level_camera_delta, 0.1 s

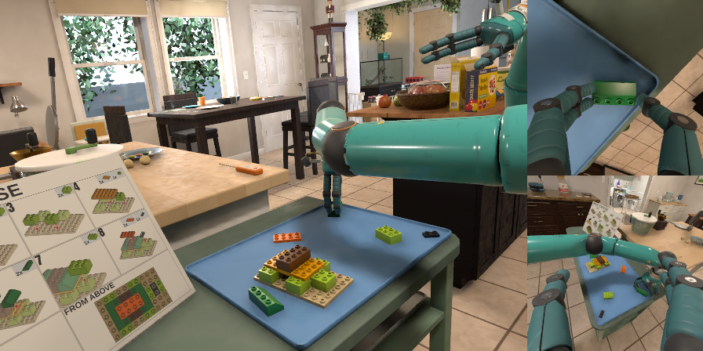R 373 9 762, -91 37 -17, -25 -18 95, 126, tips 0 -75 146, 12 74 147, -12 74 147. L 157 350 924, 0 100 0, 33 0 95, 57, tips 0 37 145, 12 -35 146, -12 -39 146. Base. Camera 1182, -3 27 96, 99 10 0

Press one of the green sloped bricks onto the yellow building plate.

R500500500 L491500497500500500485t500491499i500505500m500509500 B500500500
